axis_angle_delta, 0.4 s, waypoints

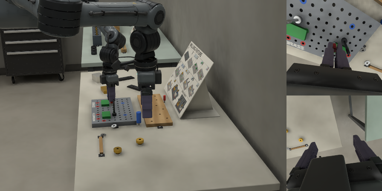R 401 -355 307, 0 0 -100, 0 -100 0, 94. L 268 284 96, 0 0 -100, 34 -94 0, 10. Base. Camera 349 -1533 793, 3 93 -35, 100 -4 -2

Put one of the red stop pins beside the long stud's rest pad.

right position: 0.0 0.0 0.0
left position: -6.3 -1.2 -1.8; rotation: 0.00 0.13 -0.99 0.6; gripper: 0.0
base: 0.0 0.0 0.0
